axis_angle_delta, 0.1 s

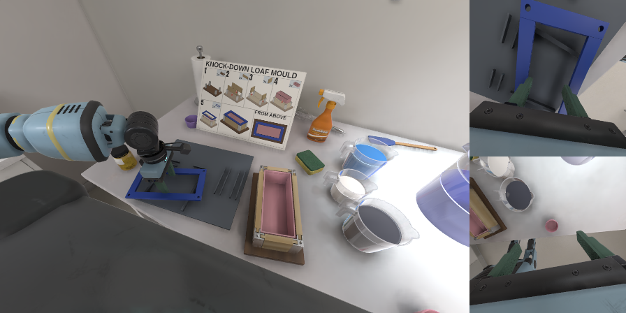R 298 -354 313, 0 0 -100, 0 -100 0, 110. L 352 340 54, 0 -1 -100, -95 -31 0, 59. Base. Head 20 47. Camera 128 28 510, 64 23 -73, 34 -94 0

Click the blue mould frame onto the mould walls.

right position: 0.0 -0.1 0.0
left position: 0.4 -3.3 1.8; rotation: 0.00 0.00 1.00 8.4; gripper: 6.8
base: 0.0 0.0 0.0
